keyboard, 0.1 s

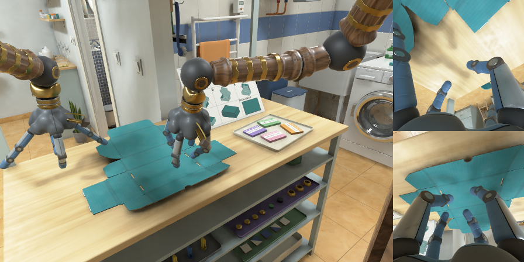R -55 421 714, -18 94 30, -89 -28 35, 40, tips 0 -30 179, 53 0 188, 0 30 179, -53 0 188. L -462 426 708, -13 99 3, 56 10 -82, 62, tips 0 40 179, 145 0 158, 0 -41 179, -145 0 158. Base. Camera 1377, -2 44 90, 100 4 0

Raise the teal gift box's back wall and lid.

R> a15 f5 s5 i3 q3 j1 index -2 0 0 ring 2 0 0 L> a15 f7 w4 j1 x10 thumb 0 1 0 middle 0 -1 0
